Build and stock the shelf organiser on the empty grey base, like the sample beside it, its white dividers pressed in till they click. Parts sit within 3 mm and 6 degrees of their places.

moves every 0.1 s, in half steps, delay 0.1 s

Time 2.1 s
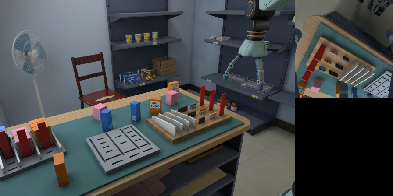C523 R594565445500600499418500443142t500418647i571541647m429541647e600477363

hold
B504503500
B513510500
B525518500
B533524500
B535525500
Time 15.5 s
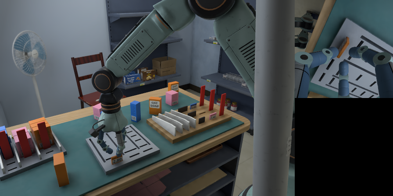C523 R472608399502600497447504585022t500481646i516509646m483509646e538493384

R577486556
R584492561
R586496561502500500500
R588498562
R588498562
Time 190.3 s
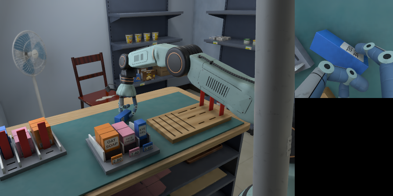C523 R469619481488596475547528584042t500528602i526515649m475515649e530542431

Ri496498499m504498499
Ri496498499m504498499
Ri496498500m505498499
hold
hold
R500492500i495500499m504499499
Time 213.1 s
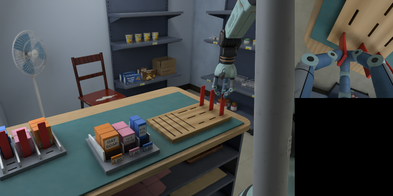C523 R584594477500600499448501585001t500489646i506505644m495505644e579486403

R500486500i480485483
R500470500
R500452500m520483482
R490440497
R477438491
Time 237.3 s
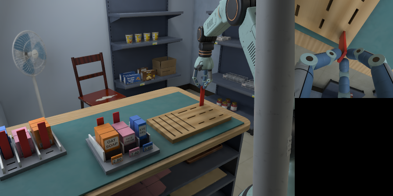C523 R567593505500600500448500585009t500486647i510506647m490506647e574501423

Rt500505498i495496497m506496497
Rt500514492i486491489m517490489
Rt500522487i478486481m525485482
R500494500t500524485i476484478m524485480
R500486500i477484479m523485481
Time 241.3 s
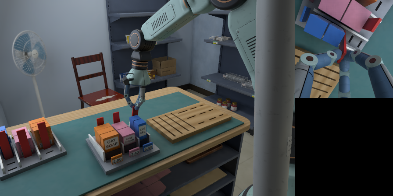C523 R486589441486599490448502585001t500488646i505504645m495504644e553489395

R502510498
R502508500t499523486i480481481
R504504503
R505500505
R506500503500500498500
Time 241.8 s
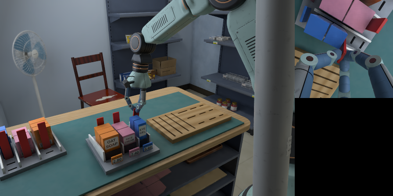C523 R487591441486599489448502585001t500488646i505504645m495504644e552490396

R495500495505500491500
R482500487511500483500
R474500484511500479500
R475502488511500481500
R485504492506500489500t499523486i475485479
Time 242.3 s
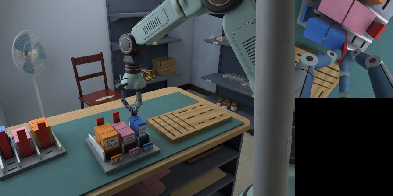C523 R483591439500600498448502585001t500488646i505504645m495504644e547492395

R495506495t499523486
R498510500t499523486
R498512500t499523486i476485479
Rt499523486
Rt499523486
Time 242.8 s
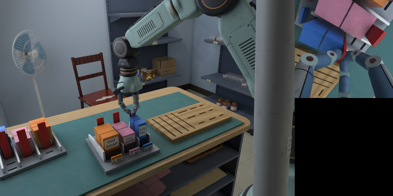C523 R482594438502600498448503585001t500488646i505504645m495504644e545493395

Rt499523486
Rt499523486
Rt499518490i481488485m518488486
Rt500506497i493496496m507496496
Rt500499500i501500500m499500500
R500502500t500497500i503501500m498501500
Rt500496500i504502500m496502500
Rt500494500i508504501m493503501
Rt500494500m493503501
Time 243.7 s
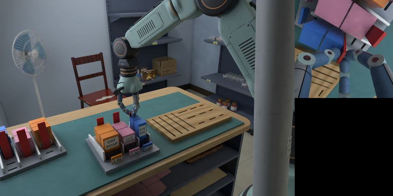C523 R482594438502600498448503585012t500483646i510507646m490507645e545493395

Rt500498500i506503501m494502501
R500498500t500501500
R500492500m498501501
R500482500i501500500
R500472500
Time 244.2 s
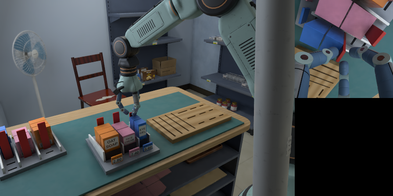C523 R482592438502600498448503585021t500481646i516510647m484509647e546492395

R500462498
R501450494
R502442486
R507444465502500500500
R515454444
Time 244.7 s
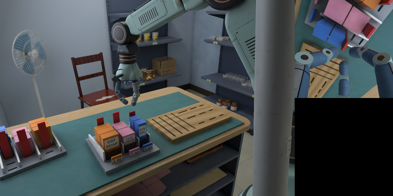C523 R482580435502600498448502585022t500481646i516510647m484509647e549490392

R519466426
R521476414500500502500
R522484410
R521488412
R517490426500500500500
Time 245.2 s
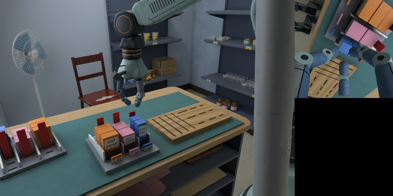C523 R488572414500600500448500585022t500481646i516510647m484509647e561482381

R513492439
R510496461
R506498477
R501500490
R500500498
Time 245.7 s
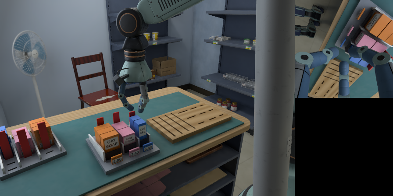C523 R491571402500600500448500585022t500481646i516510647m484509647e568479376

R500500500
R500500500500498502500
hold
R500500500500500500500
hold
hold
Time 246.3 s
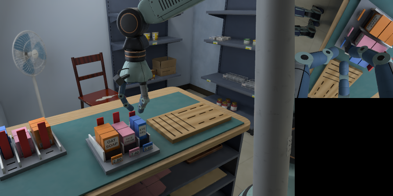C523 R491571401500600500447500585022t500481646i516510647m484509647e568479376

hold
hold
hold
hold
hold
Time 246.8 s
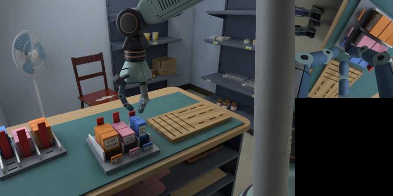C523 R491571401500600500447500585022t500481646i516510647m484509647e568479376

hold
hold
hold
hold
hold
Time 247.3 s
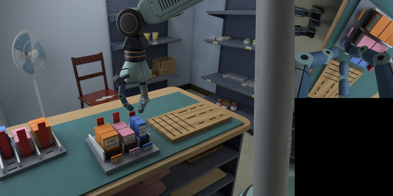C523 R491571401500600500447500585022t500481646i516510647m484509647e568479376

done
